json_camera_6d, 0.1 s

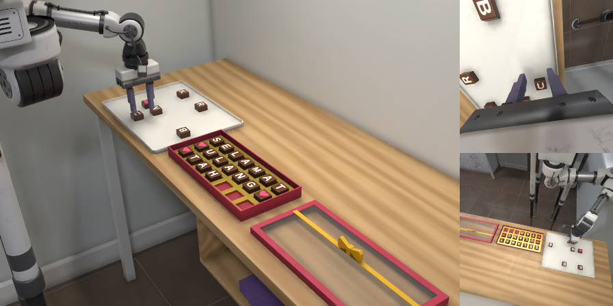R -244 -131 1544, 5 87 49, -84 30 -45, 42. Base. Camera 706, -4 -87 -50
{"arm": {"position": [-0.244, -0.131, 1.544], "rotation": [0.537, 0.393, -0.746, -0.842, 0.302, -0.447], "gripper": 0.042}, "base": [0.000, 0.000, 0.000]}

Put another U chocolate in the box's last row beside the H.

{"arm": {"position": [-0.267, -0.139, 1.579], "rotation": [0.537, 0.398, -0.743, -0.842, 0.302, -0.447], "gripper": 0.042}, "base": [0.000, 0.000, 0.000]}
